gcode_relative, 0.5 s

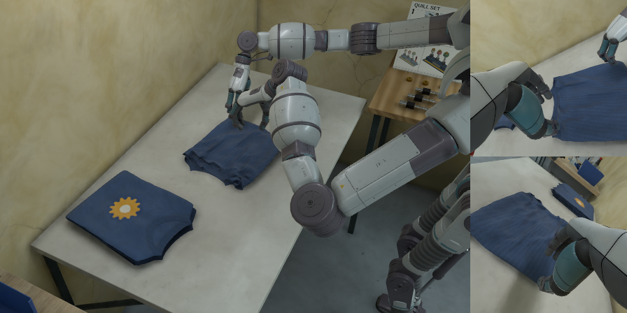R 820 -125 889, 0 1 -100, 2 100 1, 49, tips 22 23 153, 30 92 154, 6 93 155. L 659 118 1020, 0 0 -100, -98 -20 0, 49, tips 21 -24 153, 30 -93 155, 6 -93 154. Base. Camera 153 1284 1989, 33 -68 -66, -90 -43 -1

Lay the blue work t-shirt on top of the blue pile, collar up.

T1 G91 G1 X3.6 Y-0.1 Z-5.0 A-0.4 B-0.2 C2.4 S48.8
T2 G91 G1 X-1.6 Y-4.6 Z-2.7 A0.0 B0.0 C0.6 S49.3
